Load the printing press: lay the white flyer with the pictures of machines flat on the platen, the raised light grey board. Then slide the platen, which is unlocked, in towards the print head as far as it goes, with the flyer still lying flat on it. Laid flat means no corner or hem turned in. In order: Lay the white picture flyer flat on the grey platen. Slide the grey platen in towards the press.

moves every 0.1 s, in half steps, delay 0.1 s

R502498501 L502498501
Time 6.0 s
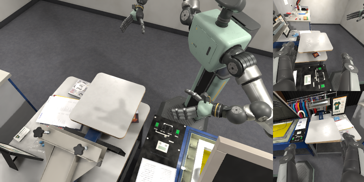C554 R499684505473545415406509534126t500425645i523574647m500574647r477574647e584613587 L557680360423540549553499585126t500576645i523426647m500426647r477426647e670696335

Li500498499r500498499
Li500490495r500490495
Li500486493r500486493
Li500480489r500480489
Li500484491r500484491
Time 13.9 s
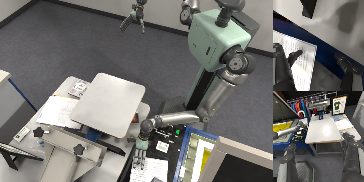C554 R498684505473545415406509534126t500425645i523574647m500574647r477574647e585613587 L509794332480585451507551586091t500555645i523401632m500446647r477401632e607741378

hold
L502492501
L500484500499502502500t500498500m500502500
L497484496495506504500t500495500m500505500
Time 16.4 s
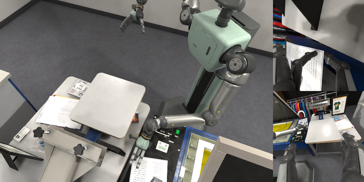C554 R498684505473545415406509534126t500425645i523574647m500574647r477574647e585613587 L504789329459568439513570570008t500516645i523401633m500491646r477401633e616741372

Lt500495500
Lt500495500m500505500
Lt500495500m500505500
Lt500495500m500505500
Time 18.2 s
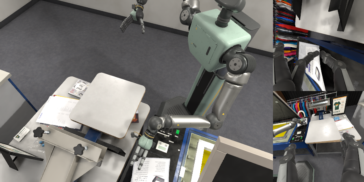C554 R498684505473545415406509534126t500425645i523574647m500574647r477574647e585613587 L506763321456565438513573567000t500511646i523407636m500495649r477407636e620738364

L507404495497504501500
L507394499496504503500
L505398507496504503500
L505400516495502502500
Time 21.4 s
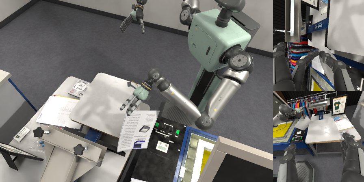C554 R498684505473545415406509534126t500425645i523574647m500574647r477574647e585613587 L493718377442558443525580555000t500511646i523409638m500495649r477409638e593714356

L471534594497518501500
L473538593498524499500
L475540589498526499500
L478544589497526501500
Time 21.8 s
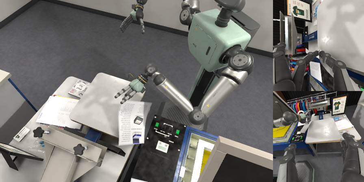C554 R498684505473545415406509534126t500425645i523574647m500574647r477574647e585613587 L486726397434557451534581548000t500511646i523409638m500495649r477409638e586715363

L478546589497526501500
L480542581499526502500
L488540576497530501500
L495536566497534501500
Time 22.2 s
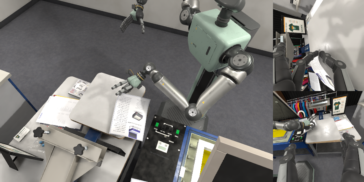C554 R498684505473545415406509534126t500425645i523574647m500574647r477574647e585613587 L481736417425555465542582538000t500511646i523409638m500495649r477409638e584718369

L503532552497542501500
L509528542497550501500
L515524534497552501500
L519522524497554501500
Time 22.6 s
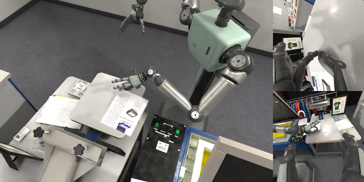C554 R498684505473545415406509534126t500425645i523574647m500574647r477574647e585613587 L482742428417555491553583519000t500511646i523409638m500495649r477409638e595729371

L521518512499552502500e569552511
L522516501499552502500e550528496
L523512488497554501500e532504476
L524512477498554499500e520484461
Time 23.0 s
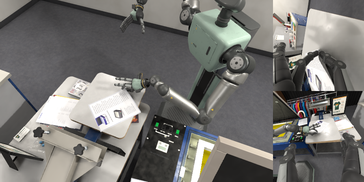C554 R498684505473545415406509534126t500425645i523574647m500574647r477574647e585613587 L487746429419554523554584496000t500511646i523409638m500495649r477409638e606736370

L526510466500552500500
L526506457500552500500
L524502456498550499500
L522500460498544499500
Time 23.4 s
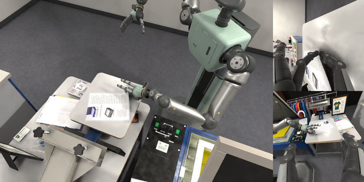C554 R498684505473545415406509534126t500425645i523574647m500574647r477574647e585613587 L492748422433554552549584475000t500511646i523409638m500495649r477409638e608729359

L517500470500534500500
L510500478500524500500
L506498490
hold
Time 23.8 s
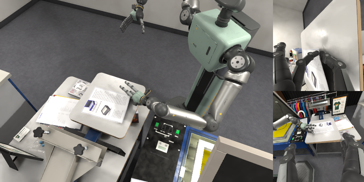C554 R498684505473545415406509534126t500425645i523574647m500574647r477574647e585613587 L495749418444554563543584467000t500511646i523409638m500495649r477409638e606724355

hold
L501498498500500500500
hold
hold
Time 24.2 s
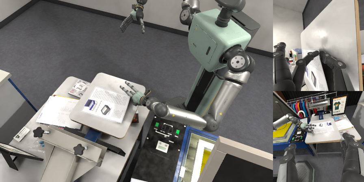C554 R498684505473545415406509534126t500425645i523574647m500574647r477574647e585613587 L495749418444554563543584466000t500511646i523409638m500495649r477409638e606724355

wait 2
L503494499
L503492499t500494498i500497498m500508496r500497498
L503490499t500497498i500492494m500501497r500492494
L504490500t500502499i500489492m500494498r500489492
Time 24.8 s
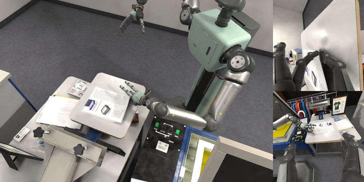C554 R498684505473545415406509534126t500425645i523574647m500574647r477574647e585613587 L495748418444554563543584467000t500511646i523408637m500495649r477408637e606724355

L516492509t500507499i500491493m500490498r500491493
L528496523t500513499m500486498
L536496534t500513499m500486499
L538496539t500509500m500491500
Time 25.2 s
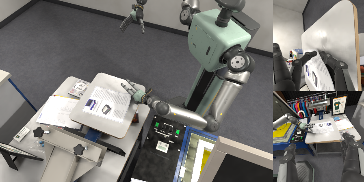C554 R498684505473545415406509534126t500425645i523574647m500574647r477574647e585613587 L499746422444554563543584466015t500517645i523397629m500484646r477398629e608726355

L535494547496496495500
L530494558491490491500
L523492574486482488500
L519494589483478486500
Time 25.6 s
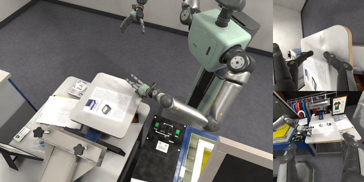C554 R499684505473545415406509534126t500425645i523574647m500574647r477574647e585613587 L505746433443560557549580465028t500523645i523397629m500478646r477397629e606728359

L513496592480476482500
L505504590478476478500e381460569
L491516577475476475500e365424573
L480526564473476471500e363400581
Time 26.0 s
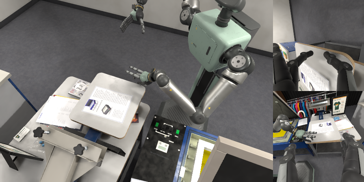C554 R498684505473545415406509534126t500425645i523574647m500574647r477574647e585613587 L507746450444573539564568464028t500524645i523397629m500478646r477397629e590725369

L470538541478480469500e393402573
L464546519484484471500e425416561
L470540504490488476500e453438543
L480526498494494485500e472456526
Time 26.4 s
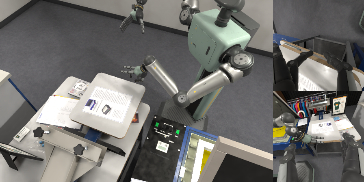C554 R498684505473545415406509534126t500425645i523574647m500574647r477574647e585613587 L500756460459590517583544465028t500524645i523397629m500478646r477397629e565702386

L490512497497498494500
hold
hold
hold
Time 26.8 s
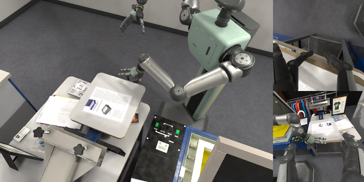C554 R498684505473545415406509534126t500425645i523574647m500574647r477574647e585613587 L498759460464592514586539466028t500524645i523397629m500478646r477397629e563699388

hold
L498498487e499488490
L493498476e497474477
L488498464e499468469
L487498458e501466466
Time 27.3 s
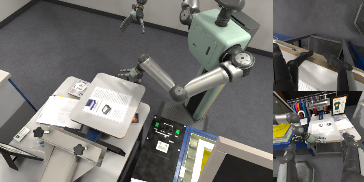C554 R498684505473545415406509534126t500425645i523574647m500574647r477574647e585613587 L496759457463592514586539466028t500524645i523397629m500478646r477397629e563695384

L484496455e501468469
L482496446500500500500e504472468
L481496444e506476469
R503498495 L483496445
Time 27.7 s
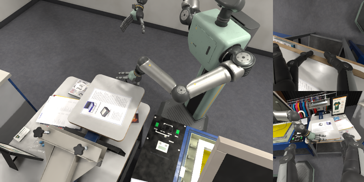C554 R499684506473545415406509534126t500425645i523574647m500574647r477574647e585613587 L494759451464592514586539467029t500524645i523397629m500478646r477397629e563690379

L484496447t500499500
L486496451
L487496458m500500501
L491496467t500499499
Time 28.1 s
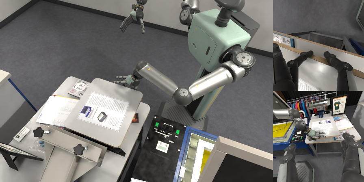C554 R499684505473545415406509534126t500425645i523574647m500574647r477574647e585613587 L490759441464592514586539467029t500524645i523397629m500478646r477397629e565688374

L493496471
L493496468m500501500
L493496468
L493498468
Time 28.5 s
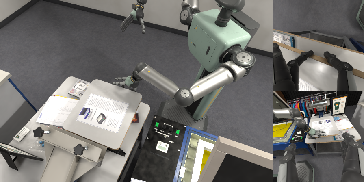C554 R499684506473544415406509534126t500425645i523574647m500574647r477574647e585613587 L489759440464592515586539467029t500524645i523397629m500478647r477397629e565688373

hold
L493496467
R501498494 L494496469t500499500m500498500
L501492482t500503500m500494500
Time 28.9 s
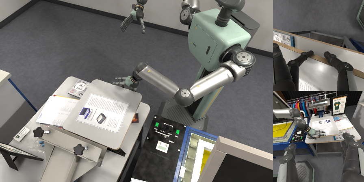C554 R499684505473545415406509534126t500425645i523574647m500574647r477574647e585613587 L489759440463592515586539468028t500525645i523397629m500479647r477397629e565689373

R502498497 L509486500t500508500m500489499
L522472522t500514500m500484499
L534456542500506500500t500518499m500481498e485466515
R505498503 L539440549500512500500t500516499m500486499e482436513
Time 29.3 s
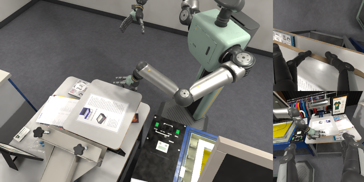C554 R498684504474545415406509534126t500425645i523574647m500574647r477574647e585613586 L492756442463592514586539467048t500532645i523397629m500467646r477397629e564685374

R506498506 L538428542499516497500t500512500m500490500e485406503
L536426529499514497500t500510500m500492501e490404501
R503498499 L532430520499514497500t500510500m500491501e496416503
L524446511499510497500t500511500m500490500e501440503
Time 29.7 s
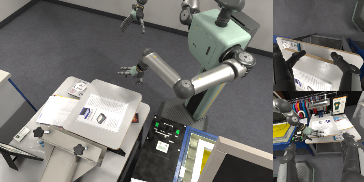C554 R499684506473545415406509534126t500425645i523574647m500574647r477574647e585612587 L500741450465592517582539458075t500546645i523397629m500454646r477397629e562666374

R501498494e495504502 L517462503501506498500t500512500m500489500
L512480500501504498500t500513500m500488500
Lt500512500m500488500
Lt500513500m500488500
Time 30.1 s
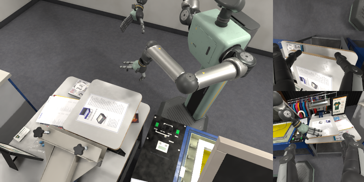C554 R498684505473545415406509534126t500425645i523574647m500574647r477574647e585613587 L503734451467593518581538454101t500559645i523397629m500441647r477397629e562661374

L502498501t500511501m500489500
Lt500510501m500491500
Lt500505501
Lt500505499
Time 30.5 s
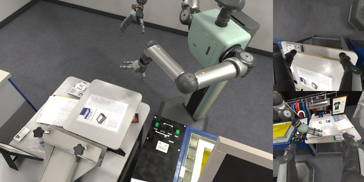C554 R498684505473545415406509534126t500425645i523574647m500574647r477574647e585613587 L502734451467593518581537454126t500572646i523397629m500427646r477397629e562661374

hold
L503496499t500502499
hold
hold
